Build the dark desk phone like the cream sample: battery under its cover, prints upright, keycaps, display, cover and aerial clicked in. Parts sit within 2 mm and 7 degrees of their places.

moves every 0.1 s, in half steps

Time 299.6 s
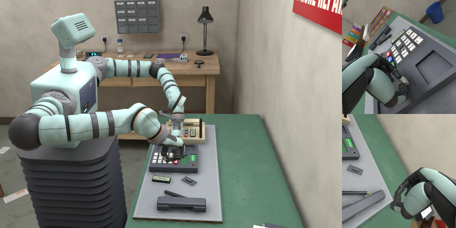C526 R497635445500600500594500534000t515533590i516542591m506537557e405586414 L497676534500600500500500600004t515474590i516450591m505464560e475613624

L498496502m500500497
L498492502t500494498m500500497
L496486501
L496482501m500500497
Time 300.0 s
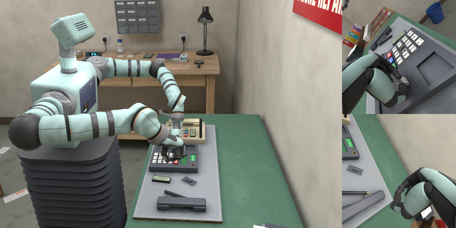C526 R497635445500600500594500534000t515533590i516542591m506537557e405586414 L497675534500600500500500600004t515474590i515451591m505464557e475613624

L498482502
hold
Lm500500498
hold
hold
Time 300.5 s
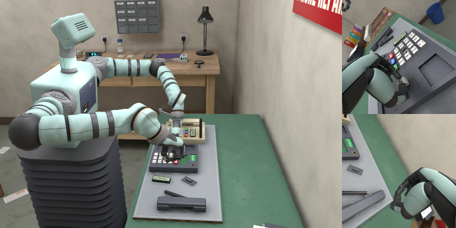C526 R497635445500600500594500534000t515533590i516542591m506537557e405586414 L497673534500600500500500600004t515474590i515451591m505463554e475611624

L495490495500490500500m500499498
L492484487500476500500
L486486480500460500500
L483490475500448500500
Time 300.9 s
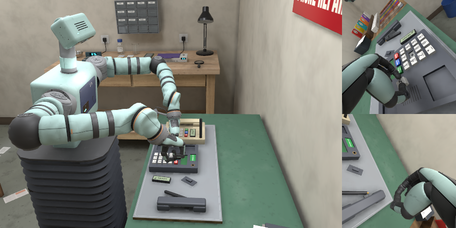C526 R497635445500600500594500534000t515533590i516542591m506537557e405586414 L495671530500600501478499597005t514474590i515451591m505463553e476607622

L483492473500440502500
L483494473498434502500
L485496474498430500500
L485496472498428498500
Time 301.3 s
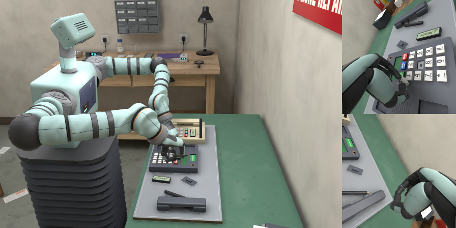C526 R497635445500600500594500534000t515533590i516542591m506537557e405586414 L492671525499600501439499579005t514474590i515451591m505463553e477606615

L485496472498428498500
L485496472498430500500
L483498473498434500500
L483500475500438500500
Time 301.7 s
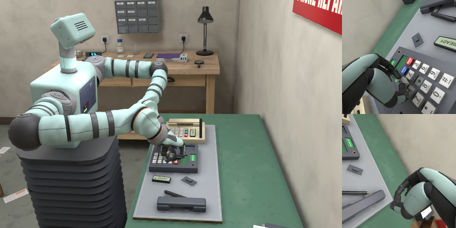C526 R497635445500600500594500534000t515533590i516542591m506537557e405586414 L489671517499600499405500532005t514474590i515451591m505463553e478607600

L483502477500448500500
L486506478500458500500
L490512488500474498500
L493518495500490498500
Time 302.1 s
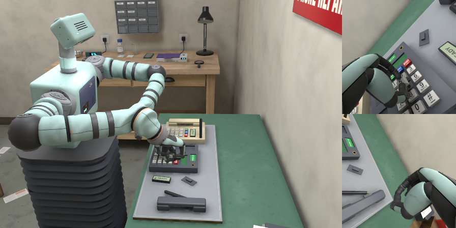C526 R497635445500600500594500534000t515533590i516542591m506537557e405586414 L487673513500600499400500507005t514474590i515451591m505463553e476607587

L496512501
hold
hold
hold
L498500502498498500500
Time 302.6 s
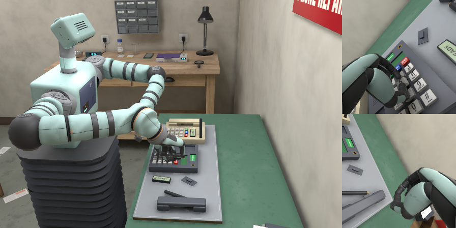C526 R497635445500600500594500534000t515533590i516542591m506537557e405586414 L486675513500600499400500506005t514474590i515451591m505463553e476609586

L501506504496498501500
L501506504
Rt500503500i500498499 L498504502
hold
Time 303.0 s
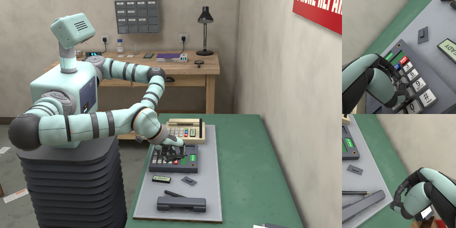C526 R497635445500600500594500534000t515533590i516542591m506537557e405586414 L487677513500600497400500505005t514474590i515451591m505463553e476610586

hold
Rt501502499
L498498502
Lt501495498i501505498
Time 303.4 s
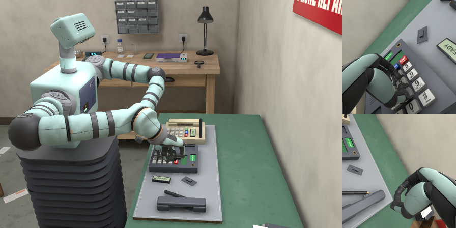C526 R497635445500600500594500534000t515533590i516542591m506537557e405586414 L487677513500600497400500505005t514474590i515451591m505463553e476610586

Lt500498499i500502499
Lt500501500i500499500
Rt500501499 Lt500502500i500498500
Lt500503500i500497500
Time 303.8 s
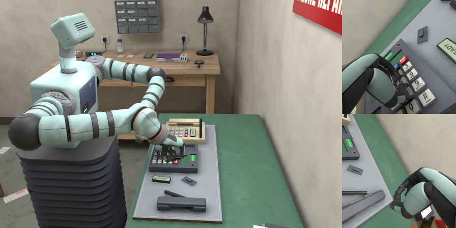C526 R497635445500600500594500534000t515533590i516542591m506537557e405586414 L487677513500600497400500505006t515474590i515450591m505463553e476610586

Ri501499499 Li500495500m500501503
Lt500501500i499496500m500501506
Lm500501506
L498496502m500500505
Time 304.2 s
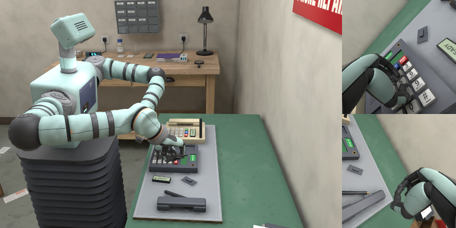C526 R497635445500600500594500534000t515533590i517543591m506537557e405586414 L487677513500600497400500505009t514476590i515446591m505464557e476610586

Ri500498499 L498488502
L498478502m500500502
L498472509m500500502
L499474516m500500502
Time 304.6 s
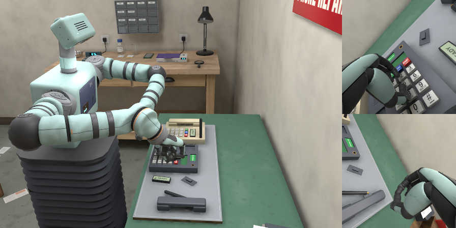C526 R497635445500600500594500534000t515533590i517542591m506537557e405586414 L487673514500600497400500505009t514476590i514445591m505464560e477608587

L498484513
hold
hold
Lm500500501
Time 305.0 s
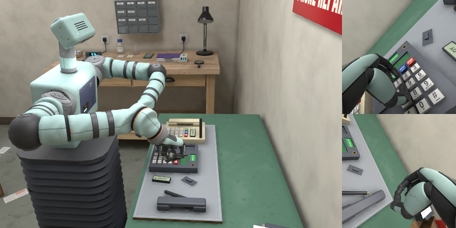C526 R497635445500600500594500534000t515533590i517542591m506537557e405586414 L487672515500600497400500505009t514476590i514445592m505464562e477607589

L498498502t500498500i500503500
L498502500t500495500i500505500
L498508498
L497510496i501505500
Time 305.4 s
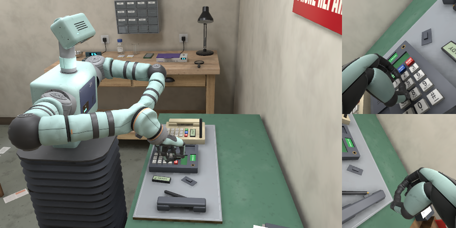C526 R497635445500600500594500534000t515533590i517542591m506537557e405586414 L487672515500600497400500505005t514474590i515448592m505464562e477608588

L497510496i501505500
L500510498t500499500i501505500
L498512500t500499500i500505500
L498512500t500497500i500505500
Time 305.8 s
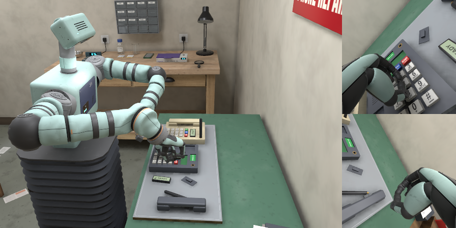C526 R497635445500600500594500534000t515533590i517542591m506537557e405586414 L487676514500600497400500505000t515471590i516454592m505464562e476610587

L498512502t500496500
L496514503t500496500
L496520503t500497501
Li500500501
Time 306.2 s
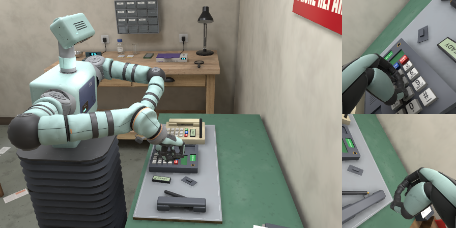C526 R496634445500600500594500534000t515533590i517542591m506537557e405586414 L487677514501600497400501505000t514467589i516458590m505464562e476611587

L498516502t500498501
Rt500502499 L498502502t500498501
L499486504
L499472508t500497501
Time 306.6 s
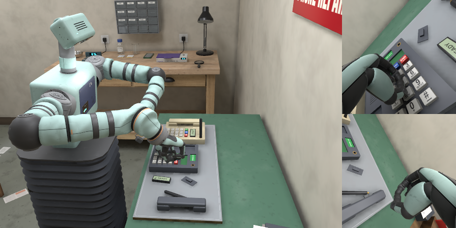C526 R497635445500600500594500534000t514533590i517542591m506537557e406587414 L487676514500600497400500505000t514467590i516457592m505464563e476610587

L498462513t501497498i501503498m500500499e504468509
L496472511t502491495i502509494m500500498
Lt503486491i503514490m500500497
Lt503486491i503514490m500500497
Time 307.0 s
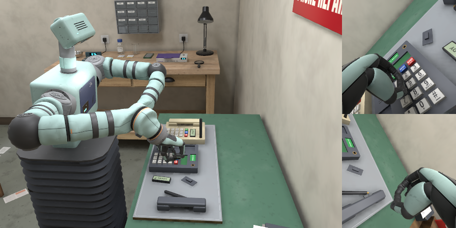C526 R496634445500600500594500534000t514533590i517542591m506537557e405586414 L487672515500600497400500505000t514465590i516458591m505464561e477606589

Lm500500497
Lm500500497
Lt503487492i503512492
R494494511500498500500t501500500i500501500m500500501 L496482503t502492495i502508495m500500497
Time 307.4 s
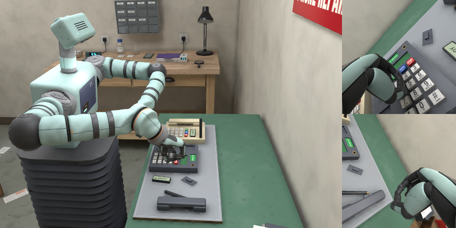C526 R497635445500600500594500534000t514533590i517542591m506537557e405586414 L487672515500600497400500505000t514465590i516458591m505464558e477606589

R491490526502494500500t500492502i499509501m500500503 L496460503t501497498i501503498
R486490543504486501500t499485501i498518501m500500505 L499436506500502500500t500499499i500501499m500500497
R481494561505476503500t499483500i497519500 L502412512t500500499m500499498
R477496573507466505500 L504400524500504500500i500500499m500499500
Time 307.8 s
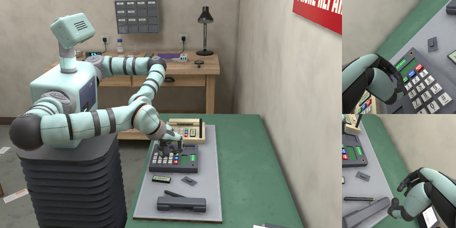C526 R495634452499600502591500541008t514524591i516554592m506537560e406586414 L487662516500600497400500506000t514466590i516458591m506463555e477597591

R476496580509458504500t500495499i499506499 L507394537500508500500m500500502
R476504580509454506500 L513402557502510500500
R477516575510454508500 L518420576502512502500
R480532569508454509500 L523444593500516502500m500500501
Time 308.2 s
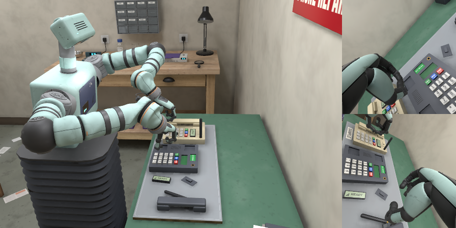C526 R489636471492599508570500571021t514517590i514563591m506537562e413590415 L490638528500600497401500514000t514467590i516457591m506463556e476584607

R485552562505458507500e551534513 L528468605502518500500e484516623
R487570551505464507500 L530486608502518500500t501498499i501502499
R489584539505470507500 L531494610502520500500
R491592526503476506500 L528498609502520500500
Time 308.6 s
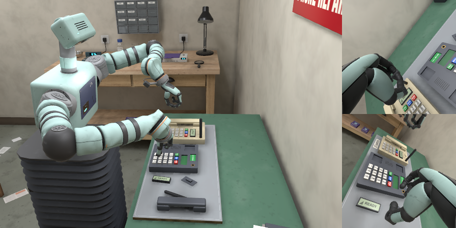C526 R486651482484598509547500588021t514517590i514563591m506537562e423599417 L497634551500600498404500528000t514467590i517457591m506463557e471589634

R493594518501482504500 L526498609502520500500
R494590513500488502500 L527498611502518500500
R496580509500492500500 L529498611502518500500
R496564503500494500500 L528498607502516500500
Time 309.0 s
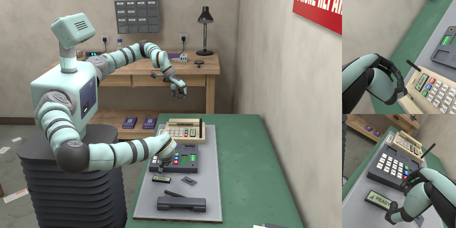C526 R485671485481598508537500593021t514517590i514563591m506537562e428612420 L504634575500600499409500542000t515466590i517457591m506463557e456593656

R498548500 L527498603502514500500
R498530500 L523498589502512500500
R498510500 L518498574502508500500
R498500500 L511496549502506500500
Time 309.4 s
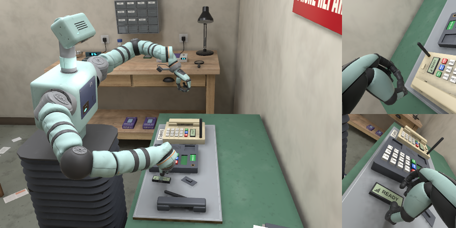C526 R485679485481598507536500593021t514517590i514563591m506537562e429616421 L510634595500600499413500550000t515466590i517457591m506463557e444592666

L504496522
hold
hold
L498498498
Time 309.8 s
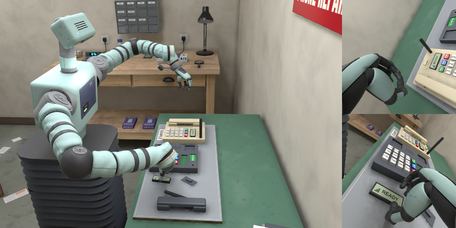C526 R485679485481598507536500593021t514517590i514563591m506537562e429616421 L511634598500600500414500551000t515466590i517457591m506463557e442592667

hold
hold
R498496498 L498498498
hold
hold
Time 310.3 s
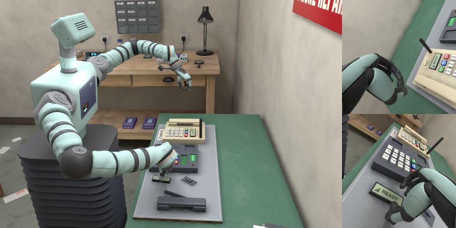C526 R485679485481598507536500593021t514517590i514563591m506537562e429616421 L511635598500600500414500551000t515466590i517457591m506463557e443592667

hold
R493502505
R485508509e502500502
R485510509
R489510506
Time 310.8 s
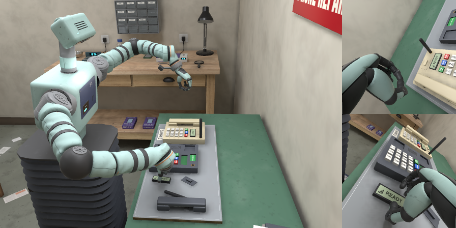C526 R483681486481598507536500593021t514517590i514563591m506537562e429616421 L510634598500600500414500551000t515466590i517457591m506463557e443592667

R492510503
R496510503
R498506500
R498500500
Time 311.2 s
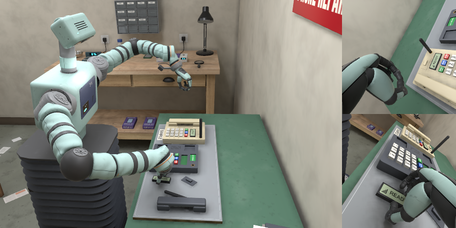C526 R483683487481598507536500593021t514517590i514563591m506537562e429618421 L511635598500600500414500551000t515466590i517457591m506463557e443592667

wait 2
Rt500504500i500495500
hold
Li499502499
Rt500503500i500495500
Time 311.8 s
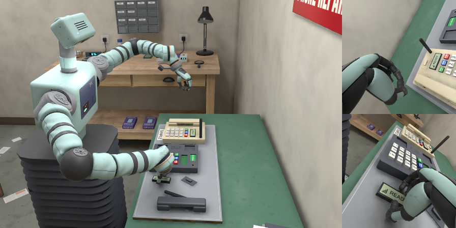C526 R483683487481598507536500593015t514520590i514558591m506537562e429618421 L511634598500600500414500551000t515466590i517457591m506463557e443592667

hold
Ri500496500
Rt500499500i500499500
Rt500500499i500498499
Rt500503499i501496498m500500498
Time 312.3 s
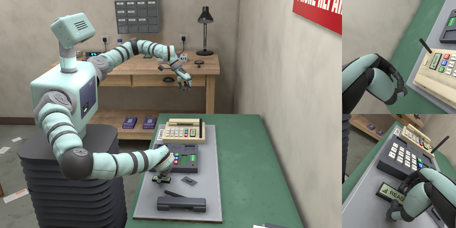C526 R483683487481598507536500593013t514521590i514556592m506537562e429618421 L510635598500600500414500551000t515467590i516457591m506463557e443592667

Rt501506499i501493498m500500497
R498496500
R498492500t500506498m500500497
R498488500i501493497m500500497 L498498500
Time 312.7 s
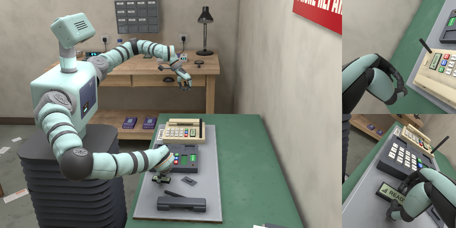C526 R483683487481598507536500593013t515521591i514555592m506537559e428617421 L510635598500600500414500551000t515467590i516457591m506463557e443592667

R498482500
R498482500m500500497
hold
hold
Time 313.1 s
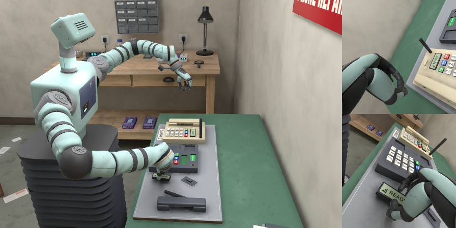C526 R483680487481598507536500593012t515521591i514555592m506537555e428616421 L511635598500600500414500551000t515467590i516457591m506463557e443592667

Rm500500498
hold
R498488502500502500500
R503470506500508500500
R511462514500522500500
